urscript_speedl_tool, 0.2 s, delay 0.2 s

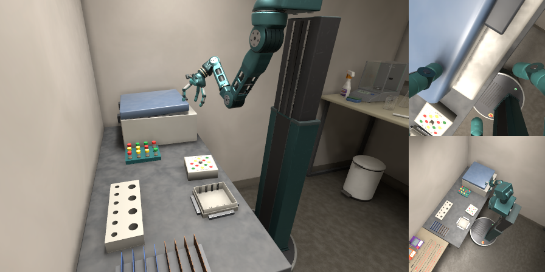R -55 365 1268, -23 97 -8, 92 24 30, 102, tips 0 -58 153, 52 30 152, -52 30 153. Base. Camera 610, 1 42 91, 100 -3 0

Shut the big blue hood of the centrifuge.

speedl(in_tool([0.000, 0.009, 0.028, -0.03, 0.00, 0.00]), a=5)
rq_move(76)
set_thumb([0.000, -0.005, -0.001])
set_index([0.000, 0.000, 0.000])
set_middle([0.000, 0.000, 0.000])
set_base([0.000, 0.000, 0.00])
